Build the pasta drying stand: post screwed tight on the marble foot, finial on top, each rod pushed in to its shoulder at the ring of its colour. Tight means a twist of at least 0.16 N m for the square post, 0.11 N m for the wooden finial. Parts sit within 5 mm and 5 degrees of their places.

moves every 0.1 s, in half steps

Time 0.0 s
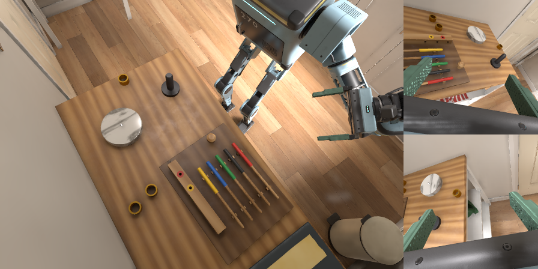C568 R448649479449559438436522573110e483675561 L589648322409542503491474596110e664694342

hold
R501494502e493502492 L501492502e510488505
R501480504e484502481 L501480502e526470511
R500472504498502501500e479498474 L503472501498500501500e531458513
R498480501e482500475 L500482500500500500500e525466514
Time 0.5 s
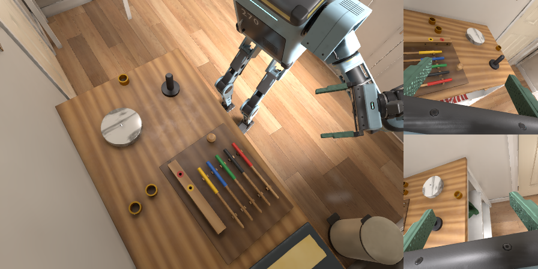C568 R448644479449559437436522573110e480675557 L589643322409542503491475596110e668688344

R497496499502500499500e486508480 L497498497e517482510
Re491506488
hold
hold
hold
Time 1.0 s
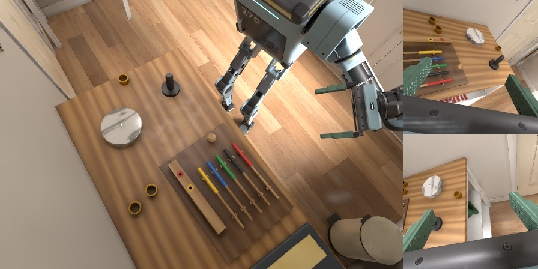C568 R448644479449559438436522573110e478676554 L589643322409542503491474596110e671686345

hold
B503504500
B507509499
R500500496 B512515499
B516521499
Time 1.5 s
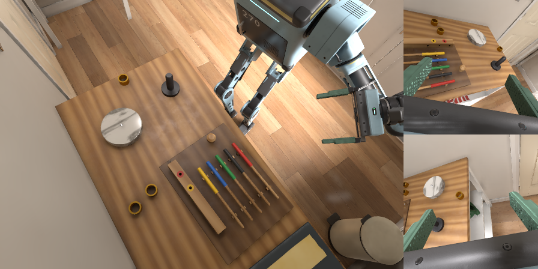C568 R448644474449559438436522573110e479676550 L589643316409542503491474596110e671686341

B520525499
B523529498
B525532498
B527534498
B528535498
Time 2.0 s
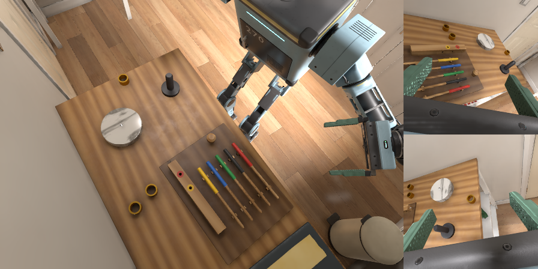C568 R450644453449559438436522574110e482676531 L590643295409542504492474596110e672686320

B528536498
B528535498
B527533498
B524531498
B522528499
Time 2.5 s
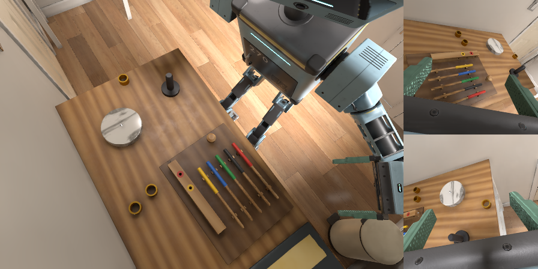C568 R452644431448559439437522574110e484676508 L591644271409542505493474596110e673686296

B519524499
B515519499
B510513499
B506508499
hold
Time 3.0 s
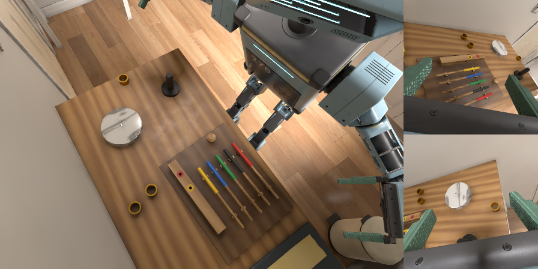C568 R453644421448559439437522575110e486676496 L591644261409542505493474596110e674686284

hold
hold
hold
hold
hold
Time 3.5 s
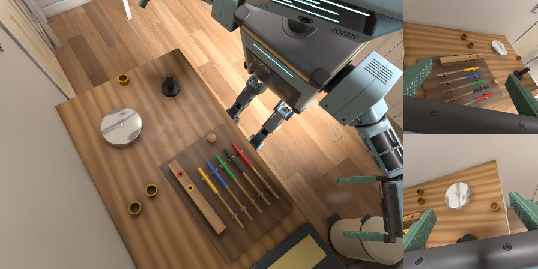C568 R453644422448559439437522575110e486676497 L591643262409542505493474596110e674686284

E488499
E462498
E433496
E416496
E421496
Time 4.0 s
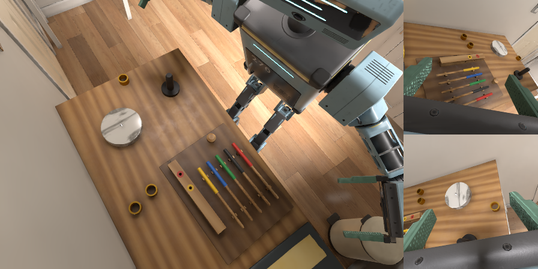C568 R453644421448559439437522575110e486676496 L591643262409542505493474596110e674686284

E447497
hold
hold
hold
hold
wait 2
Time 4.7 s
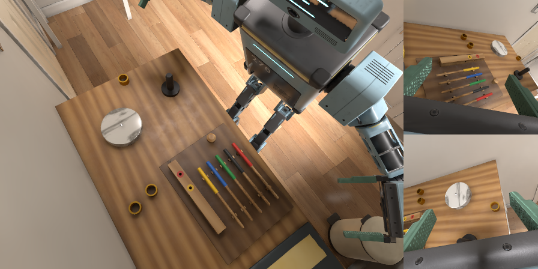C568 R453644422448559439437522575110e486676496 L591643262409542505493474596110e674686284

R495514479503496500495
R489530454507492498485
R482546427513488498500
R480556408514484497490
R480562400516482498500
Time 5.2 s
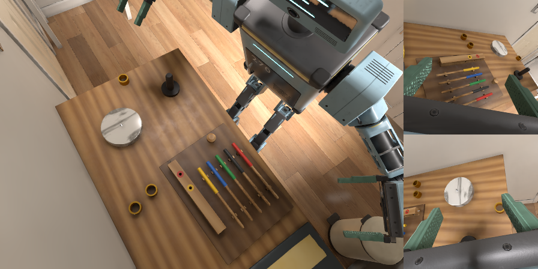C568 R450653407454565440431517571085e484668497 L591643262409542505493474596110e674686284

R480566400516480498490
R478566399514480497500
R480566397515480495490
R481566396517482497500e470354413
R481566396516482498489e464390388
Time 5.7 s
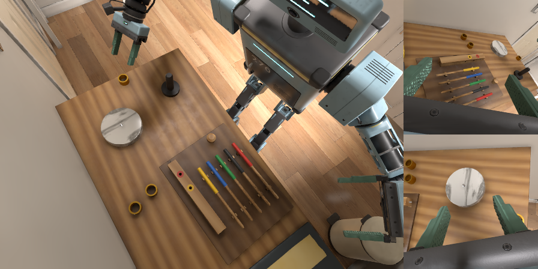C568 R443671381465575444421508561065e478631486 L591643262409542505493474596110e674686284

R481566396514480497500
R480564397514480497490
R481566399514482497500
R483566400514482497492
R484568413511484497500
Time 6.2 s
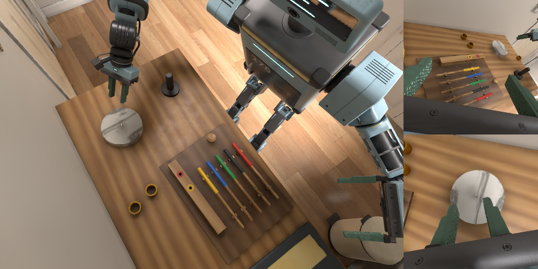C568 R438686356474583451413502549037e469619450 L591643262409542505493474596110e674686284

R486570431510488498497e477538411
R492574456506492500500e479548444
R497574477501496499500e482548469
R500566492e488534480
R501554499e491528489
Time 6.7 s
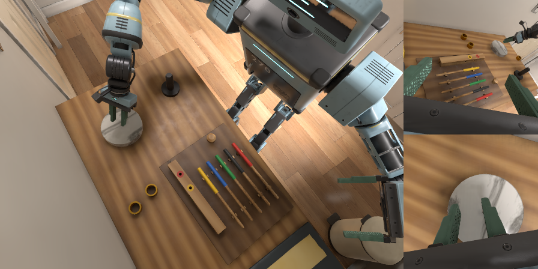C568 R435707343480587455409500541032e464630435 L591643262409542505493474596110e674686283

R501530499e496514493
R500510500500500500497
hold
hold
R500500500
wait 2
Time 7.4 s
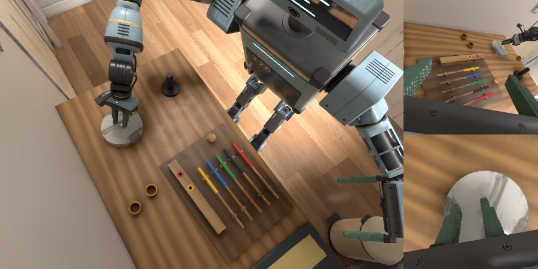C568 R435711343479587455409500541029e464631434 L591643262409542505493474596110e674686284

R486512509
R476526516500500500497
R480536515
R492538506
R499534499
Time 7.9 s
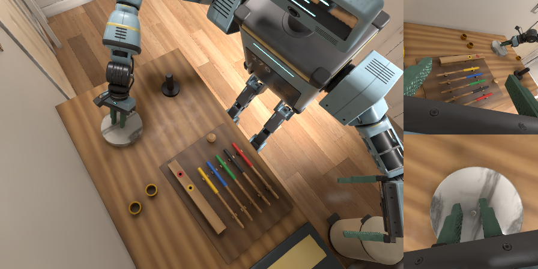C568 R431718346479587455409500541026e463635435 L591643262409542505493474596110e674686284

R501526499
R500516500
hold
hold
R500500500500500500474
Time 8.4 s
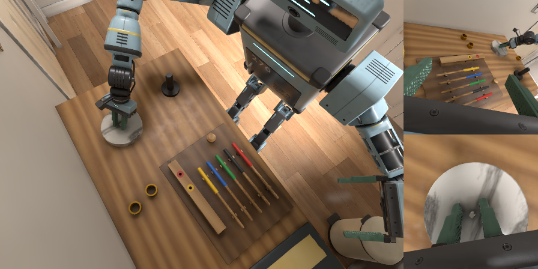C568 R431722346479587455409500541026e462637433 L591643262409542505493474596110e674686284

hold
hold
hold
hold
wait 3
R522498491
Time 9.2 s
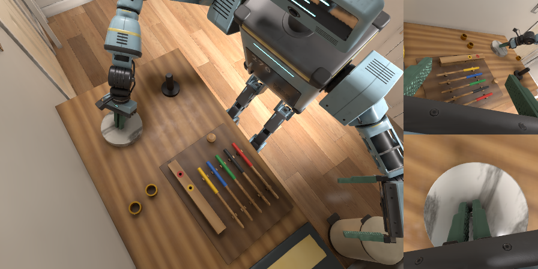C568 R431722346479587455409499541007e462637433 L591643262409542505493474596110e674686284

R545498482e500496492
R566498472e500502489
R577498466e497510489
R580498463e497514486
R578498464e501508482 Le499500499
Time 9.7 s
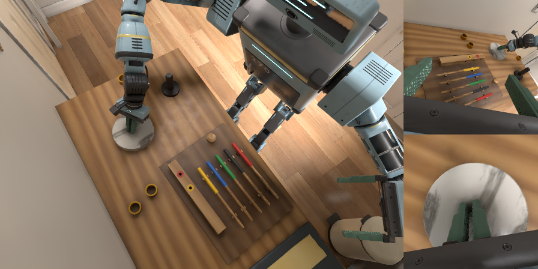C568 R444722340477587456409498542007e462637431 L591643262410542505493474596110e674686283

R579498465
R577498466e504504473
R570498470e500516480
R565496473e501514479
R542496482
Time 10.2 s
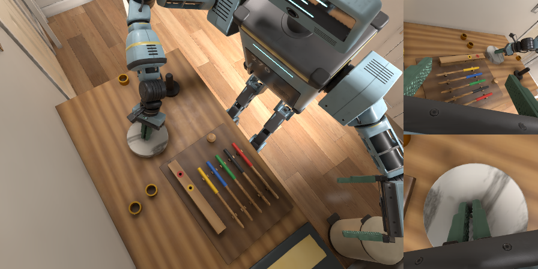C568 R458722334478587456409498542007e463639425 L591643262409542505493474596110e674686283

R529496487
R513496493
R508496494497498497500
R507496496
R500500500500500500500
hold
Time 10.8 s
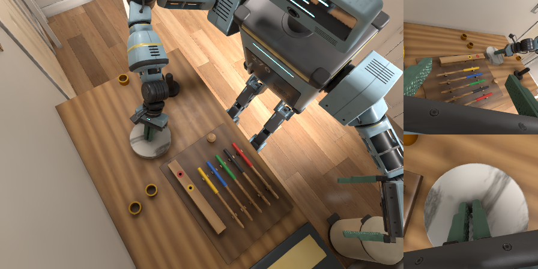C568 R460722333478587455409499542007e463640424 L591643262409542505493474596110e674686284

hold
hold
R500500500500500500517 L477516503497502497500
R501496499500500500522 L452534507497504494493
R503474500499500499500 L425550508496506490500
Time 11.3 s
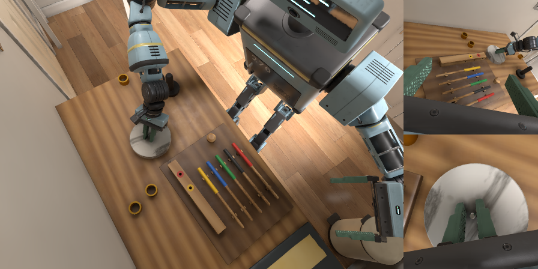C568 R460722333478587455409499542024e463639424 L586647262410544506494475597110e674686283

R503450500499500499512 L411560512494508489489
R504444507 L417558511493508490500
R506452517501500499500 L427552510494506492500e504448484
R506456525501500499506 L432548507494506492496e490458479
R511456541500500497500 L434548506494506492500e451506473
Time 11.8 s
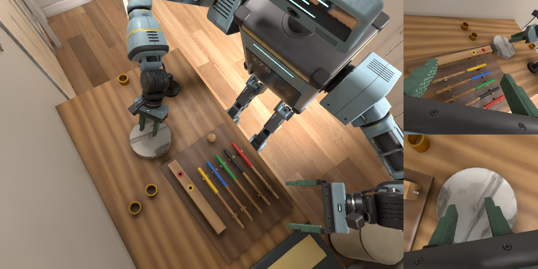C568 R461710335479587455409500542041e464632430 L567661265415553508498481598095e673675279

R515458559501500496500 L431546506493506490500e420542470
R518458573504500496507 L428548508493508487495e412542471
R523454586504500496500 L425552509490510485500e409530473
R526450597504502496506 L424556510488512480496
R527444601504502496500 L427550510485514478500
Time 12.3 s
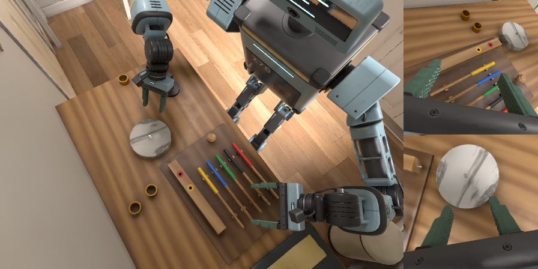C568 R467698354482588456409503542054e466628453 L547675266423563511504488599086e649684271

R527448604504502496507e525514613 L432550507483518475496
R527448604504502496500e529530611 L439546505482520472500
R527448601506502494505e532540603 L445542505481520468496
R527448598506502494500 L453538505480520466500
R524452590504502496503 L459534502478522465496
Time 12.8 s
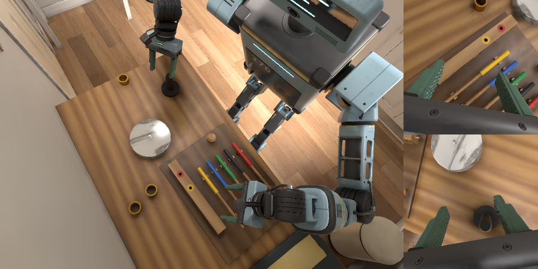C568 R475684381486590459410506544067e474636482 L530688268445583511520501598078e623682268

R518464570504502496500 L466530501475524462500
R511476546 L472524501474528461496
R503490523 L477520500474528458500e427438504
R502498507501500499500 L483516500472530454496e432418504
R500500500 L486512497472530454500e431414511
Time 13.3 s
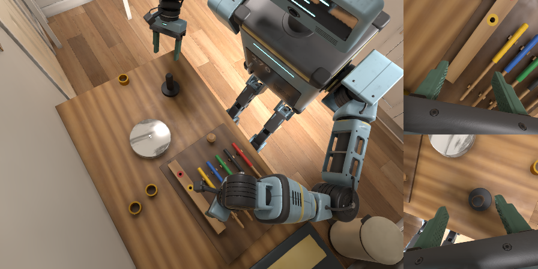C568 R479677395489591461411508544070e478643491 L522695269486599496550510586066e602668269

L486514497472530454496e430418521
L486510497472530454500e431420531
L487514496472530457496e429432540
L489522495475526459500e433452544
L490534496481520468500e448470539
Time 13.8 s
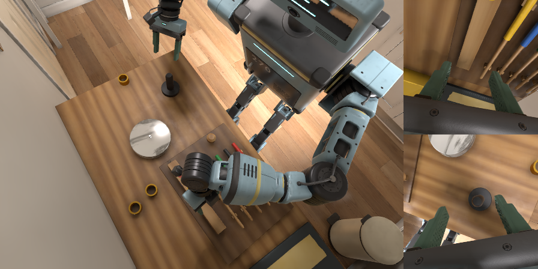C568 R479677395489591461411508544070e478643490 L518699268522593471574503567058e583649278

R500500500 L494552497488512480500e464496526
L496560499493506490500
L500564500
L501554501
L500528500
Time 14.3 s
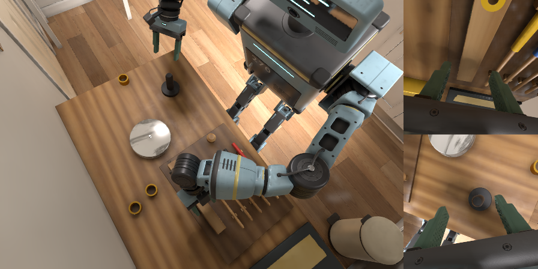C568 R479677395489591461411508544070e478643490 L517713267530588463578500562058e577652282

hold
L499500501
hold
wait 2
R496500501499502499500
R492498503499504499500
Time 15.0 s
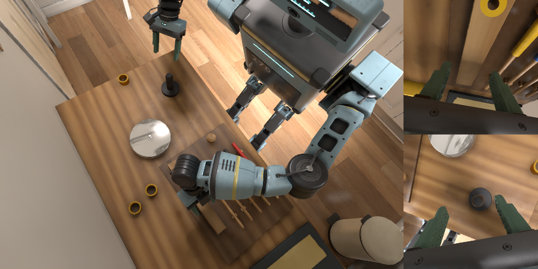C568 R479677395489591461411508545070e479643491 L517714267530588463578500562058e577653282

R487496504499506499500
R485494505497506497500
R482494505496508499500
R477494506496510499500
R475494509496510496500
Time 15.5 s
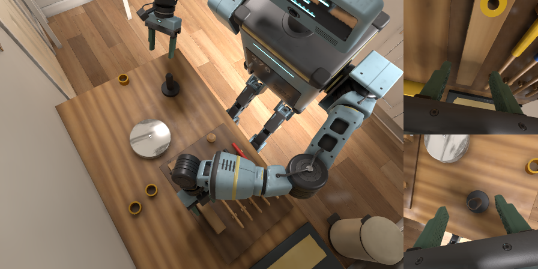C568 R475675396488590459414511550070e480646493 L517714267530588463578500562058e577653282

R472494509494512494500
R470496510494514494500
R468496513493514493500
R465496513491514492500
R463496512491514492500
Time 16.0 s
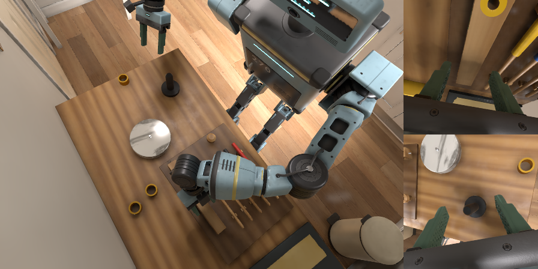C568 R466674399489588454422521559070e482652496 L517714267530588463578500562058e577653282

R463498512491516492500e507522507
R465500511491516489500e503534503 Le499502501
R463500509490514487500e501538501
R459504508487514485500e500548497
R456512505487516482500e496552490
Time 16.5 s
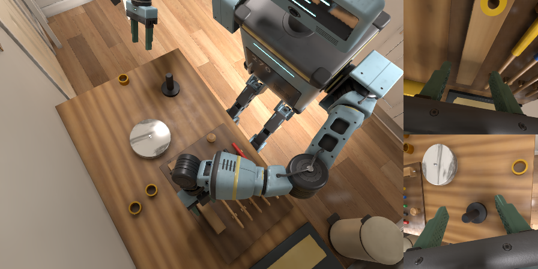C568 R458674402491585449431531565070e483660497 L517714267529588463578500562058e577653282

R463512501488512483500e496548490
R467510496488510486500e494544486
R470512491490508485500e491544480
R473514485488506483500e487542471
R474514478488506483500e485540469 L500500500
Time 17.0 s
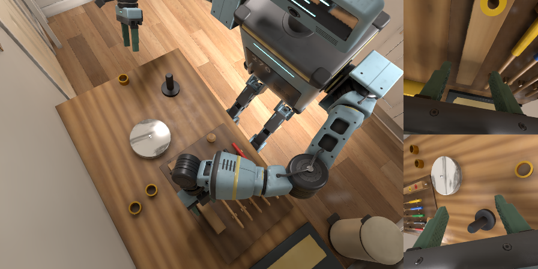C568 R448677400500579439445551566070e481672492 L517714267529588463578500562058e577653282

R477516472491504483500e482538464
R481514465491500483500e479532458
R484512456493498485500e476528450
R488512449494496486500
R492506442494494486500
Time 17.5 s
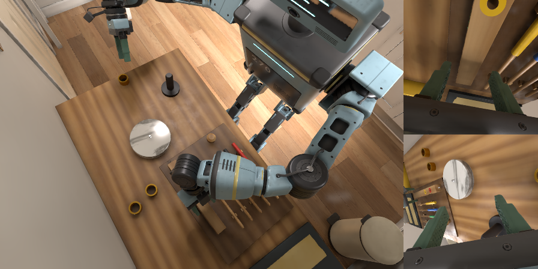C568 R444681389513574434453563562070e475681480 L517714267530588463578500562058e577653282

R496504438497492486500e472512437
R499500432498490490500e470502436
R503496431500490492500e472496431
R507492429501490493500e473488430
R509486428504488496500e475480428
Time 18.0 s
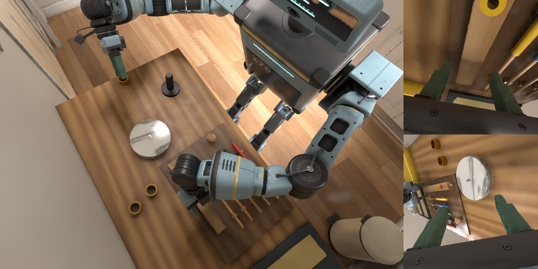C568 R444680370526572435454568557070e467681461 L517714267530588463578500562058e577653282

R511484428507488498500e475472428
R514478428507488501500e479466430
R516474432509488503500e483460431
R517472436510490507500e486454434
R517470439511490508500e489448437
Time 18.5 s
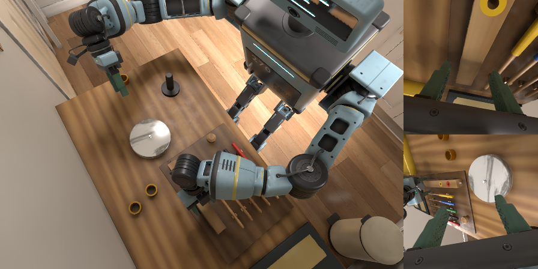C568 R448674351531578445446562557070e462671442 L517714267530588463578500562058e577653282

R516466443511490508500e493444438
R515464450512492511500e496440441
R513462454513496515500e500436448
R511460460513498515500e505434452
R509458464512498517500e508432455
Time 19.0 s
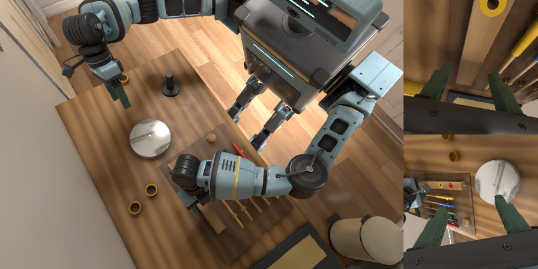C568 R452664338525587457436548560070e461655426 L517714267530588463578500562058e577653282

R506458470513498518500e512434459
R504458476513500518500e515436462
R501454479510502518500e518436470
R500454483510504518500e519438471
R498454487510506518500e521442473
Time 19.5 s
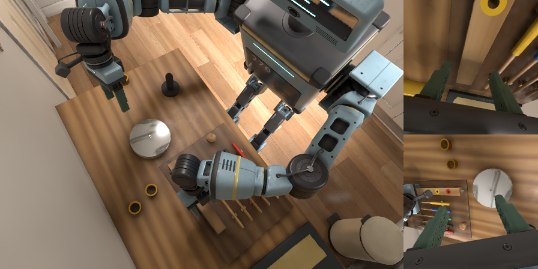C568 R453652332509594467430529565070e465637416 L517714267529588463578500562058e577653282

R497456492510506518500e524446478
R497448494507506518500e524442481
R497462497509506517500e524452487
R496456499506506517500e522456488
R496460501506506514500e522460491
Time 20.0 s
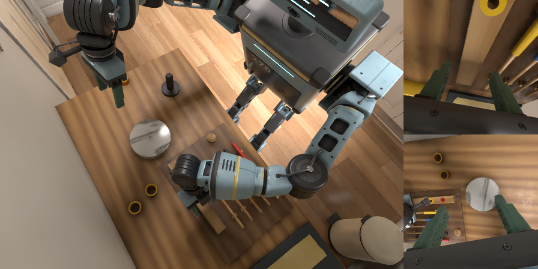C568 R452639330491596475431512571070e472623412 L517714267530588463578500562058e577653282

R496462501504506513500
R496466501504506513500
R497472503503506511500
R499474504503506508500e516476498
R497478503502504507500e514476500
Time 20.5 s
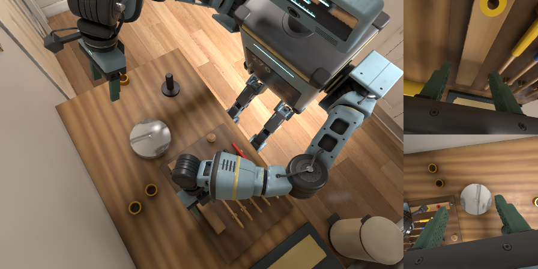C568 R451631331479596479434502575070e477616410 L517714267530588463578500562058e577653282

R499484501500502506500
R499490501500502503500
hold
hold
hold
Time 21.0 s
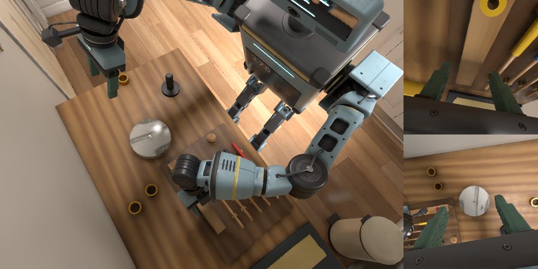C568 R451628332477595480435500576070e478613409 L517714267530588463578500562058e577653282

L504520496500502500500
L507542493
L507552493500502500500
L501546496
L501538499
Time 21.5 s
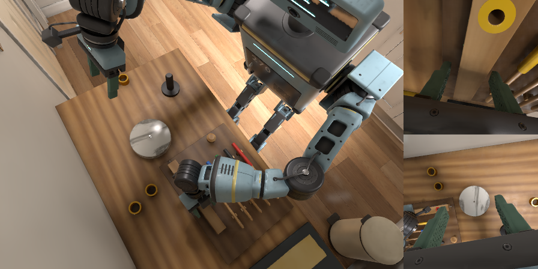C568 R451628332477595480435500576070e478613409 L518725266529588463579500561058e577658282

L500530500
L500516500
hold
hold
L500500500500500500460
L500500500500500500460
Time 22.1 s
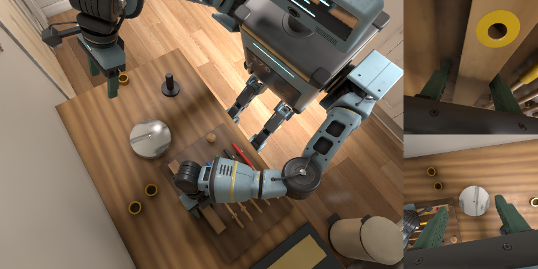C568 R451628332477595480435500576070e478613409 L518728266529588463579500561051e577660282

L500500500500500500460
L500500500500500500463
hold
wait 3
L500472500
L499444501501498501500
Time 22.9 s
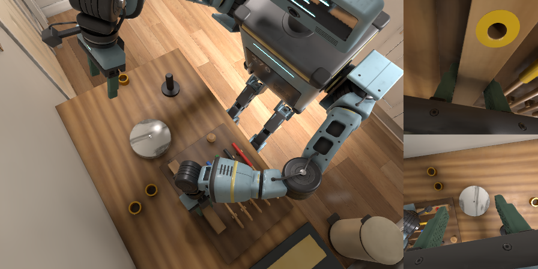C568 R451628332477595480435500576070e478614409 L519726266529588462579500561036e577659282

R501498501 L492426511503496508500
L486426529505490515500
L473430551508480530500
L458436573512472542500
L452440584514470549500
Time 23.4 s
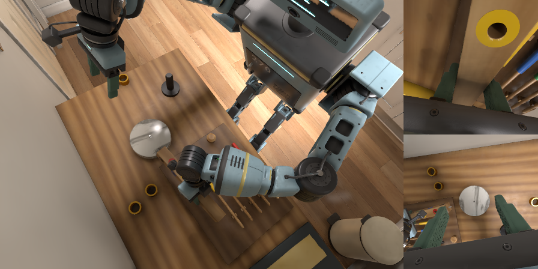C568 R451628332477595480435500576070e478613409 L512708276514595471568512572036e581651280

L451442589514468552500
L451444586514466552500
L449448584515466553500e507488496
L448458586515468553500
L449466584514468552500
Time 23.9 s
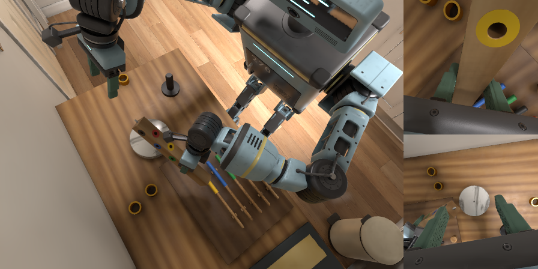C568 R451628332477595480435500576070e478614409 L498694300473594481532527591036e583648278

L451474583514466552500
L449482582514466552500
L449490582515468553500
L451496580515468553500
L452502579514466552500
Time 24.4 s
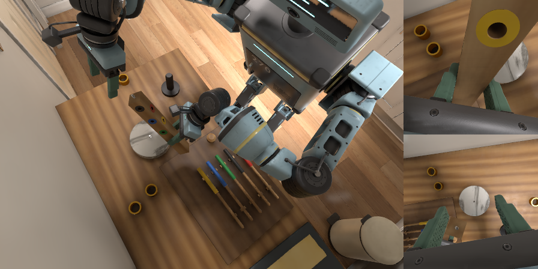C568 R451628332477595480435500576070e478613409 L486690320440577479494522597036e576654283

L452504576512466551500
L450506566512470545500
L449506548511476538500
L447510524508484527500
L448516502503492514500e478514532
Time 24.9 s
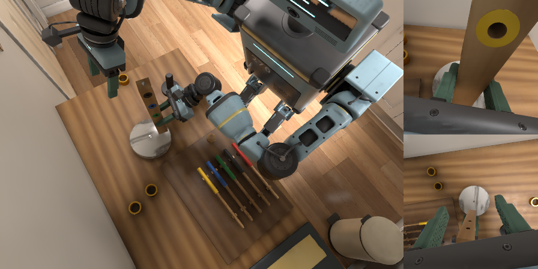C568 R451628332477595480435500576070e478613409 L471692337420550467462501593036e564666296

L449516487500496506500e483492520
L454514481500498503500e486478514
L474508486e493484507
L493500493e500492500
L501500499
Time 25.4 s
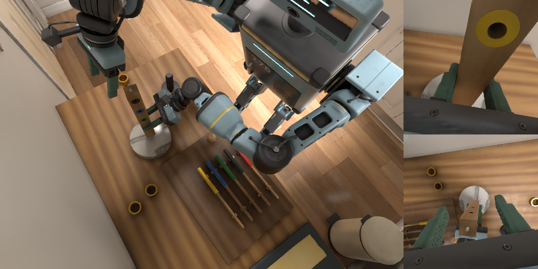C568 R451628332477595480435500576070e478613409 L461695334419548466461500592036e561663300

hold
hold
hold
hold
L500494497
